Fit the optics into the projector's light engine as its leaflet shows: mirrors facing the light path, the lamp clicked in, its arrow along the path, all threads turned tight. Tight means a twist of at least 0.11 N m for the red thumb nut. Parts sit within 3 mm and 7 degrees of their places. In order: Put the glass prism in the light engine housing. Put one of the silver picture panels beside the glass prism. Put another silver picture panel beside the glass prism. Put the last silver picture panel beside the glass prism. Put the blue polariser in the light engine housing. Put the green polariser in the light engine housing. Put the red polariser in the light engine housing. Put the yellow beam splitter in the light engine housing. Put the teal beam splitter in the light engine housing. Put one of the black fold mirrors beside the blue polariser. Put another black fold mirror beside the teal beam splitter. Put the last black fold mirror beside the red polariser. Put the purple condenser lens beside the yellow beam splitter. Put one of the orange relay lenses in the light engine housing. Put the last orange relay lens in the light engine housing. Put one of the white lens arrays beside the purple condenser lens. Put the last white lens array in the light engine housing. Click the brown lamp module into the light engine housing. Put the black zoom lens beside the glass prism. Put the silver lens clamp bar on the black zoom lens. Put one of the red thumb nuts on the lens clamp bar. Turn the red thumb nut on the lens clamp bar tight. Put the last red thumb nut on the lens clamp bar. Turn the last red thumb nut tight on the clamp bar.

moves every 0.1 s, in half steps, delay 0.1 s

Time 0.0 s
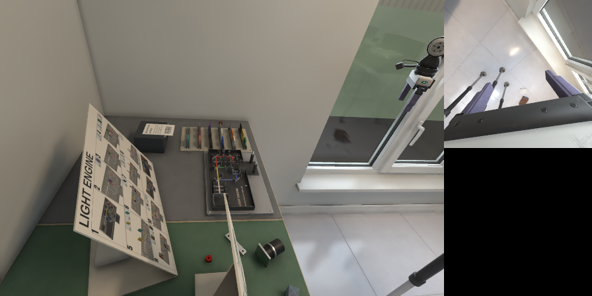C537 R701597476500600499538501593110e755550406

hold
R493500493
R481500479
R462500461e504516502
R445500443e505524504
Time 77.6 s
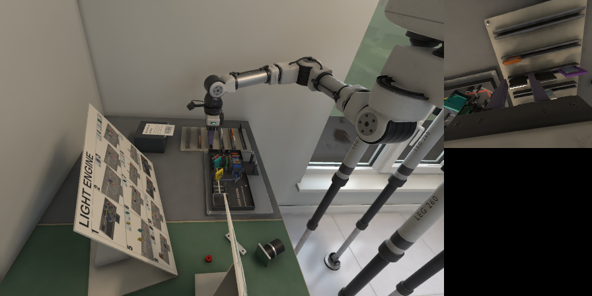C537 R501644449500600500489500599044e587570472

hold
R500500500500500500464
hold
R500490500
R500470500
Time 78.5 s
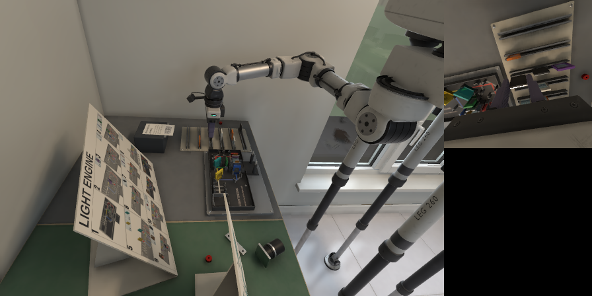C537 R501633448500600500488500599035e588564472

R534458436499420498500
R538482431499408498500e508496502
R538496431500406500500e506500501
R537500430500406500500e504506502
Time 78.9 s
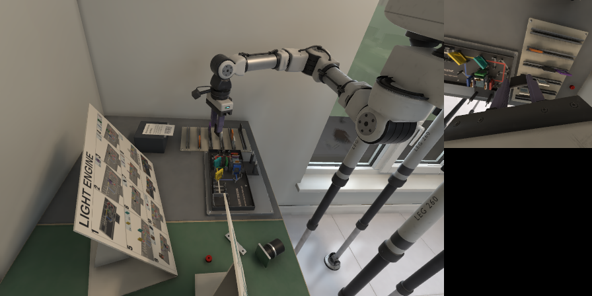C537 R507623437500600500442500581035e590560472

R539502428500406500500e501510502
R539502428499406498500e494506499
R539502428499406498500e492506498
R537500430499408498500e485506496
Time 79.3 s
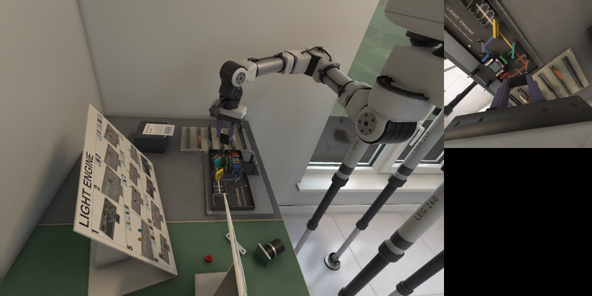C537 R515623423500600500404500527035e591561472

R538500431500408500500e486508497
R540500430500406500500e483508497
R538504431500408500500e477512494
R534510436500416500500e472512490
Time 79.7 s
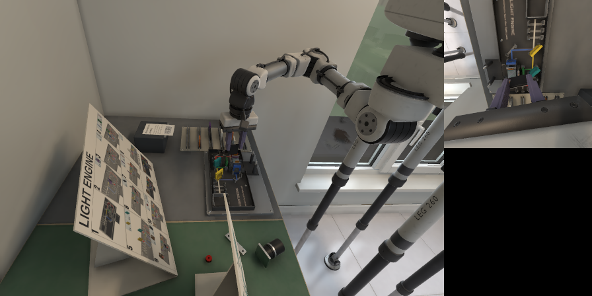C537 R523623409500600500408500461035e588562472

R526520452500434500500e474514491
R516534470499460498500
R507534486499482498500
hold
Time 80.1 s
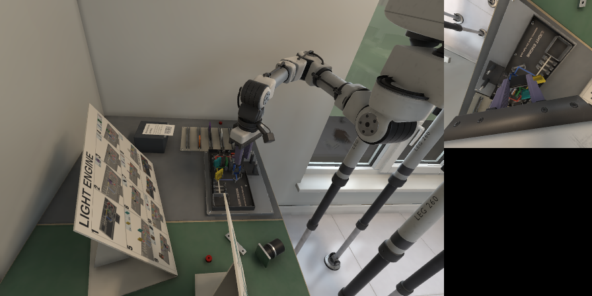C537 R529627398500600500436500423035e583565470

R500504500
hold
hold
hold
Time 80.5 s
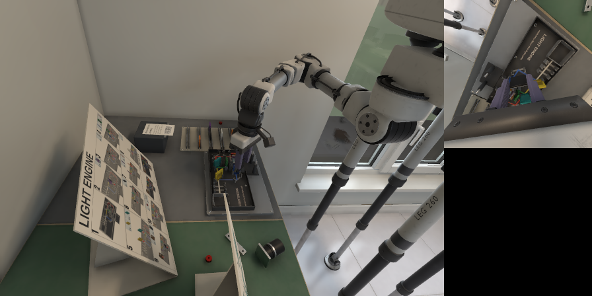C537 R529629398500600500438500422035e583567470

hold
R500500500
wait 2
R500516500
R498532501
R498538501500502500500
R498534501
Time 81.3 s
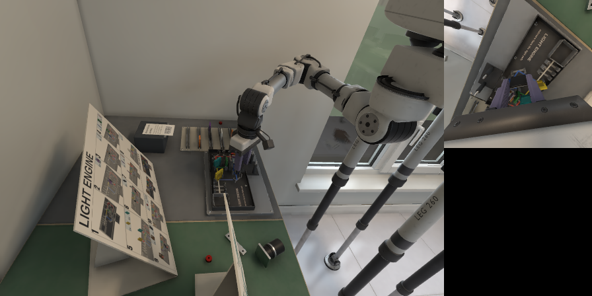C537 R529632398500600500437500422035e582569470

R500530500
R500526500
R500522500
R500518500e497502499
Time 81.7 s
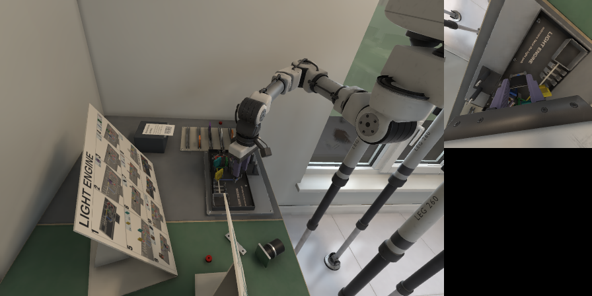C537 R529639398500600499437500422035e582572470

R500512500
hold
hold
R498504501500500500510
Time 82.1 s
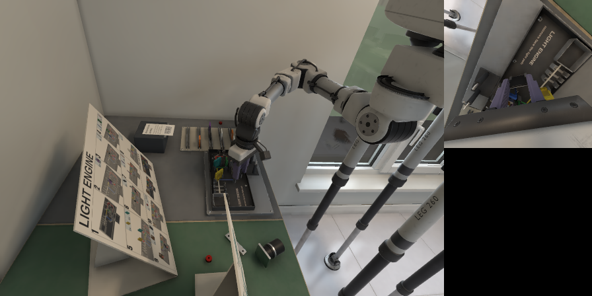C537 R529641398500600500437500423035e582573470

R498504501500500500509
hold
hold
R500500500
hold
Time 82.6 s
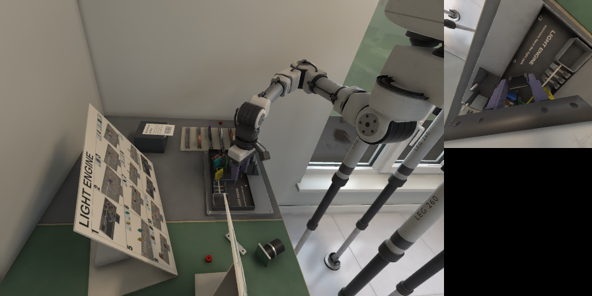C537 R529642398500600499437500422044e582573470

R500488500
R500468500
R495448511500512500500
R488438532500532500500
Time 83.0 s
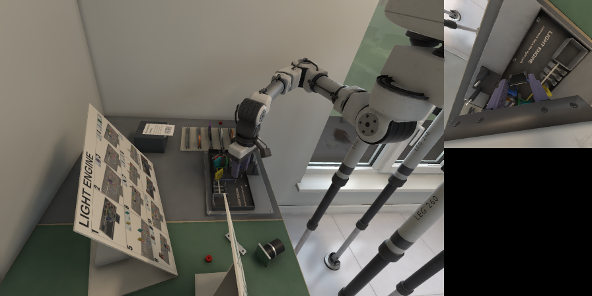C537 R529637398500600500436500423044e582572470

R476450557500558500500e534470511
R466476578500582500500e535480510
R462494590500596500500e535492510
R461500596500600500500e533500509
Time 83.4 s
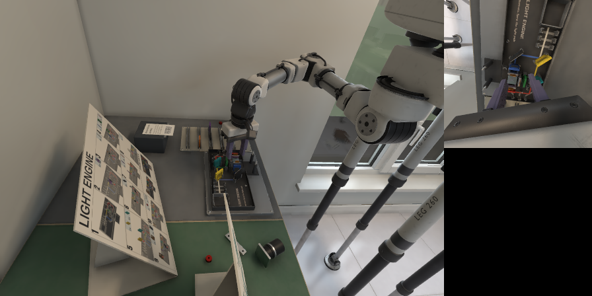C537 R523629411500600500409500459044e588566472

R459500597500600500500e526496507
R458500595500600500500e514496503
R458500595500600500500e511494502
R461500596501600502500
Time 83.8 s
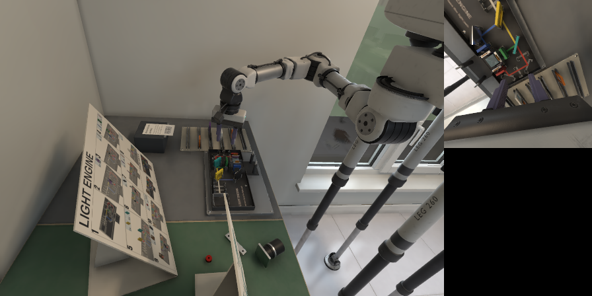C537 R514629430500600499405501530044e593566474

R461500596501600502500
R459498594500600500500e492502498
R460506591500596500500e486498497
R462514588503590501500e482500495
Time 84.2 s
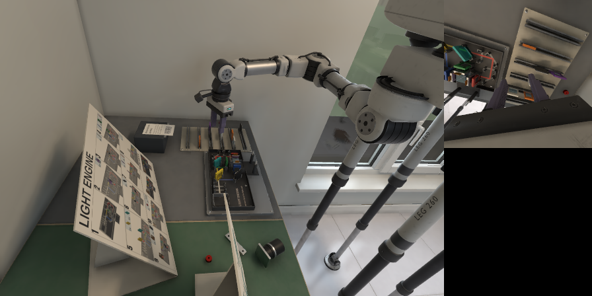C537 R506629450500600499448501585044e594566474

R471528568503572501500e483514497
R481540539501542502500e489522498
R491538516501518502500
R499524506
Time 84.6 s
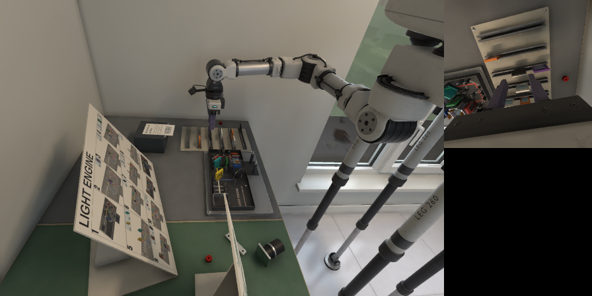C537 R501636462500600500488500599044e590568473

R500504500500500500500
hold
hold
hold
hold
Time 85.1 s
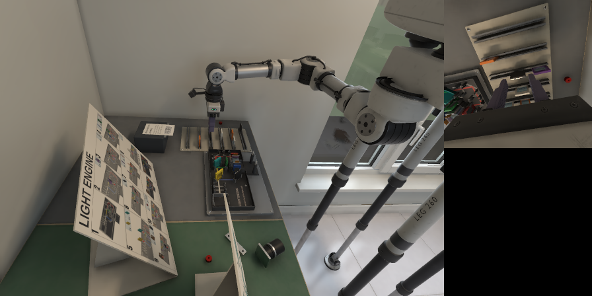C537 R501637462500600500489500599044e590570473

hold
R498514501
R498528501
R498534501
R500528500
R500516500
